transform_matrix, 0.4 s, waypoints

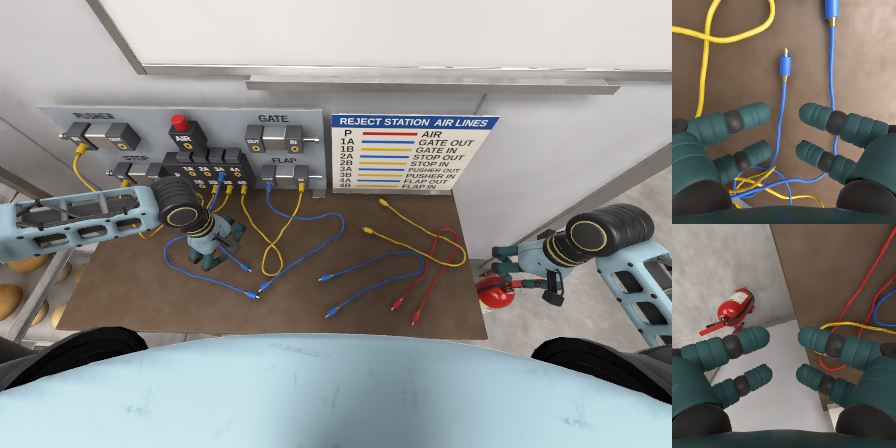R 288 -386 131, 0 0 -100, 29 96 0, 20, tips 19 -18 109, 19 18 109, -19 18 109, -19 -18 109. L 347 281 93, 1 1 -100, -87 50 0, 20, tips 19 18 109, 19 -18 109, -19 -18 109, -19 18 109. Base. Head 1 62. Camera 116 1 675, 47 1 -88, 2 -100 0
right matrix: -0.957 0.291 0.000 0.288 0.291 0.957 0.002 -0.386 0.001 0.002 -1.000 0.131; gripper: 0.020; thumb: 0.019 -0.018 0.109; index: 0.019 0.018 0.109; middle: -0.019 0.018 0.109; ring: -0.019 -0.018 0.109
left matrix: -0.495 -0.869 0.008 0.347 -0.869 0.495 0.006 0.281 -0.009 -0.004 -1.000 0.093; gripper: 0.020; thumb: 0.019 0.018 0.109; index: 0.019 -0.018 0.109; middle: -0.019 -0.018 0.109; ring: -0.019 0.018 0.109
base: 0.000 0.000 0.000
head: 0.022 1.079

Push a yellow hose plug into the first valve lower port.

left matrix: 0.166 -0.986 0.003 0.310 -0.986 -0.166 0.005 0.240 -0.005 -0.004 -1.000 0.081; gripper: 0.019
base: 0.000 0.000 -0.001
